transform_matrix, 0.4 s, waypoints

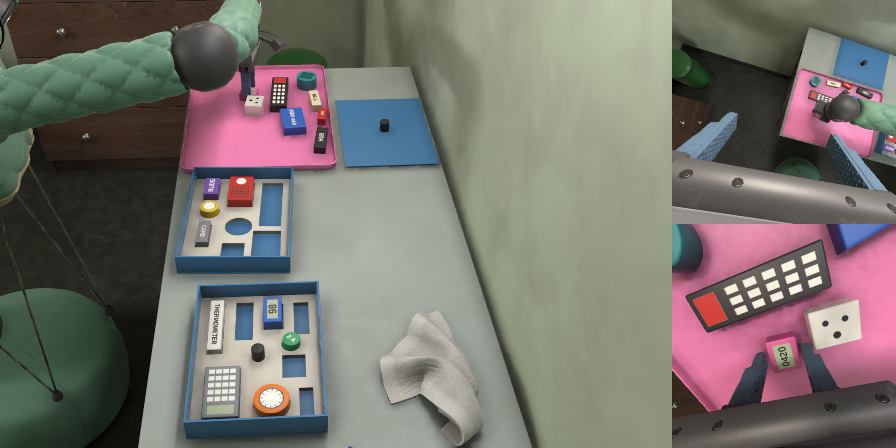R 684 190 34, 0 0 -100, -24 -97 0, 43. L 584 386 478, 43 0 -90, 0 -100 0, 110. Base. Camera 659 -1447 966, 12 75 -65, 99 -14 2
right matrix: 0.971 -0.238 0.001 0.684 -0.238 -0.971 -0.003 0.190 0.002 0.002 -1.000 0.034; gripper: 0.043
left matrix: 0.902 0.000 0.432 0.584 0.000 -1.000 0.001 0.386 0.432 -0.001 -0.902 0.478; gripper: 0.110
base: 0.000 0.000 0.000

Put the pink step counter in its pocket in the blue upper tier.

right matrix: 0.971 -0.238 0.002 0.684 -0.238 -0.971 0.005 0.190 0.001 -0.005 -1.000 0.030; gripper: 0.003
